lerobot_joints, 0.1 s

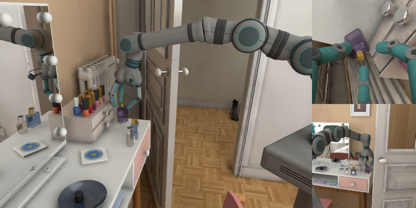R joints -36 54 8 41 2 61 -6, 724 431 101, 21 19 -96, 73 62 28, 51, tips 0 -35 179, 31 18 179, -31 18 179. Camera -207 897 503, 76 -54 -37, -57 -82 2
{"j1.pos": -35.7, "j2.pos": 54.3, "j3.pos": 7.6, "j4.pos": 40.9, "j5.pos": 1.9, "j6.pos": 60.9, "j7.pos": -5.7, "grip.pos": 28, "thumb_x.pos": 0.0, "thumb_y.pos": -35.2, "thumb_z.pos": 178.7, "index_x.pos": 31.2, "index_y.pos": 17.6, "index_z.pos": 178.7, "middle_x.pos": -30.6, "middle_y.pos": 17.6, "middle_z.pos": 178.8}

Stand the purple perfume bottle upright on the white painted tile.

{"j1.pos": -35.7, "j2.pos": 55.0, "j3.pos": 8.6, "j4.pos": 41.4, "j5.pos": 1.9, "j6.pos": 58.8, "j7.pos": -5.7, "grip.pos": 28, "thumb_x.pos": 0.0, "thumb_y.pos": -35.2, "thumb_z.pos": 178.5, "index_x.pos": 31.4, "index_y.pos": 17.6, "index_z.pos": 178.7, "middle_x.pos": -30.2, "middle_y.pos": 18.1, "middle_z.pos": 179.0}
